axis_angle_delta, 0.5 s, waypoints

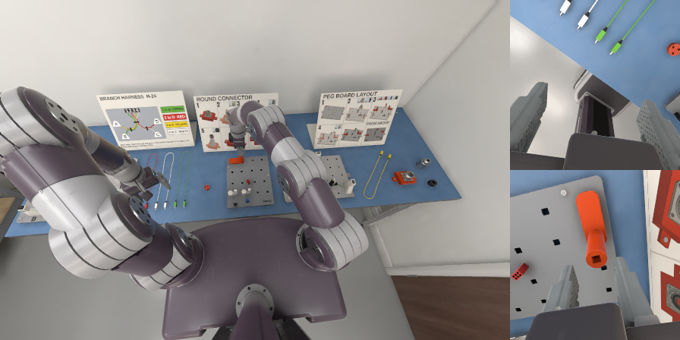R 552 16 112, -1 -1 -100, 100 -5 -1, 39. L 306 346 226, 0 0 -100, 45 -89 0, 94. Base. Camera 9 -3 871, 48 -5 -87, -9 -100 0

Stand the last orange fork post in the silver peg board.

right position: 0.3 0.6 -1.2; rotation: 0.17 -0.21 0.96 2.4
left position: 0.0 -0.1 0.0; rotation: 0.94 0.35 0.03 0.1
base: 0.0 0.0 0.0
